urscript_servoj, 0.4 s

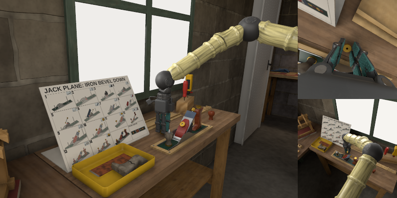R joints 111 34 41 81 -63 -58 -129, 869 -305 30, 0 0 -100, -34 -94 0, 25. Torso joints 681. Base. Camera 773 658 426, 17 -95 -26, -98 -18 3
servoj([1.9320, 0.5954, 0.7118, 1.4086, -1.1058, -1.0200, -2.2484])
rq_move(199)
set_torso([0.681])
set_base([0.000, 0.000, 0.0000])

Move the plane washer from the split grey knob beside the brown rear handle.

servoj([2.0258, 0.5751, 0.6598, 1.5055, -1.2040, -0.9751, -2.0636])
rq_move(202)
